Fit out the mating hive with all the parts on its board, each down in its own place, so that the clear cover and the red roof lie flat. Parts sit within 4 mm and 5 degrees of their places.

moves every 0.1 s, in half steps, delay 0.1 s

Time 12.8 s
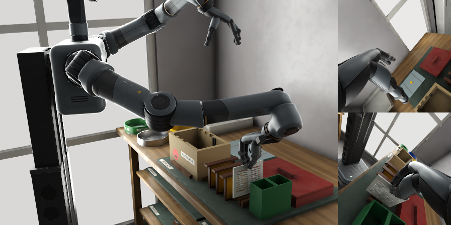C517 R556620509493599512451487586000t516539623i524555625m506553624r487540560e488570489 L548535592500600499401500488096t517513622i529394623m506393625r482393621e481515663

R467412574
R457432596
R454452609
R453468615r500501499
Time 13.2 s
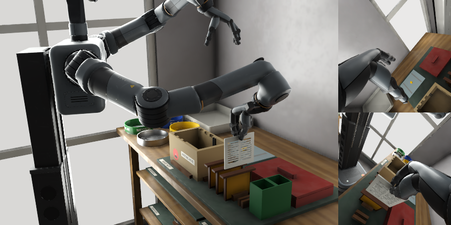C517 R550601524494599511451487586000t516539623i524555625m506553624r487541557e484566480 L547534592500600499401500488096t517513622i529394623m506393625r482393621e481515663

R452484619e499514506
R451492617e505514513
R450498620e510516520
R450504620
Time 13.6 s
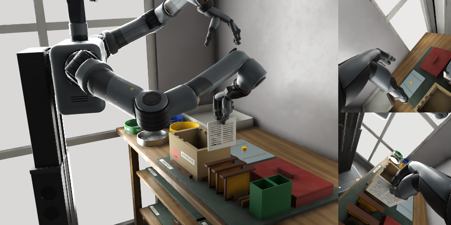C517 R539597549493599511451487586000t516539623i524555625m506553624r487542557e483568481 L547534592500600499401500488096t517513622i529394623m506393625r482393621e481515663

R453510613e513532538
R458512600e512532540
R470510575
R481506548
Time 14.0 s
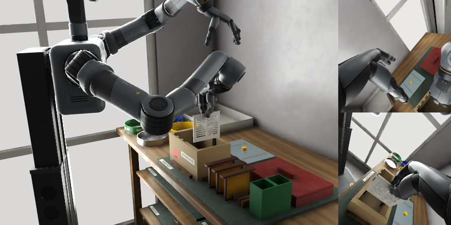C517 R529599573493599511451487586000t516539623i524555625m506553624r487542557e486574489 L547534592500600499401500488096t517513622i529394623m506393625r482393621e481515663

R490504522
hold
hold
hold
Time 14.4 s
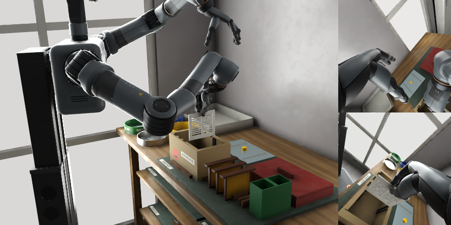C517 R526600580493599511451487586000t516539623i524555625m506553624r487542557e487575491 L547534592500600499401500488096t517513622i529394623m506393625r482393621e481515663

R500504500
R500508500500502500500
R500510500
R500508498
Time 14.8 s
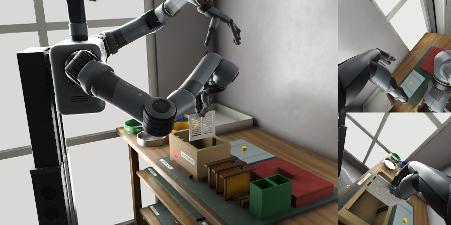C517 R526601580493599512452486586000t516539623i524555625m506553624r487542557e487576491 L547534592500600499401500488096t517513622i529394623m506393625r482393621e481515663

R500510498
R500516500
R498528500
R500540500
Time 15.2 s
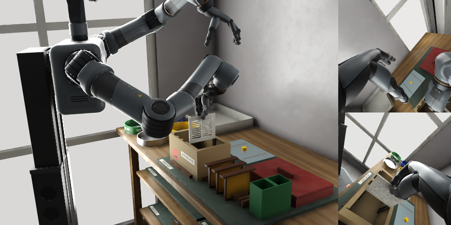C517 R526604580493599512452486587000t516539623i524555625m506553624r487542557e486577491 L547534592500600499401500488096t517513622i529394623m506393625r482393621e481515663

R500558500
R500572500
R500576500
R498570500
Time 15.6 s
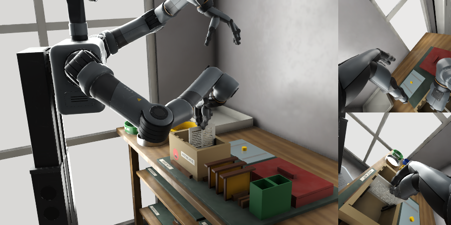C517 R526616579493599512452486587000t516539623i524555625m506553624r487542557e484581492 L547534592500600499401500488096t517513622i529394623m506393625r482393621e481515663

R498554500
R500536500
R500520500
R500510500
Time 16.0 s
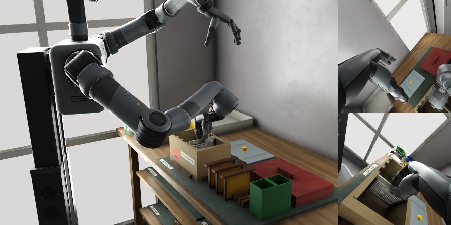C517 R526628579493599512452486587000t516539623i524555625m506553624r487542557e482585493 L547534592500600499401500488096t517513622i529394623m506393625r482393621e481515663

R500504500
hold
hold
Rt502512496i499493497m500495498r500501500
R500500500t501504499i500498499m500498499r500501500
